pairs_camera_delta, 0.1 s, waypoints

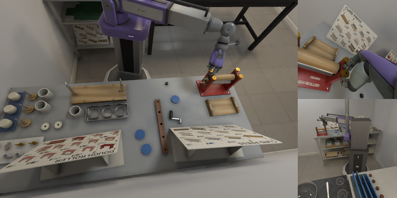R 388 -172 854, -8 43 90, -16 89 -44, 28, tips 14 24 122, 23 67 123, 6 68 122, -8 29 67, -17 30 58. Base. Camera 1705, 7 -43 -90

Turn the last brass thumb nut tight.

position x=+0 y=+0 z=+0 rotation rx=+2.0 ry=-11.5 rz=-24.9 grip=+1 thumb thumb_x=+0 thumb_y=+1 thumb_z=+0 index index_x=+0 index_y=+2 index_z=-1 middle middle_x=+0 middle_y=+1 middle_z=+0 ring ring_x=+0 ring_y=+1 ring_z=+4 little little_x=+0 little_y=+1 little_z=+6 | base forward=+0 left=+0 turn_left=+0.0
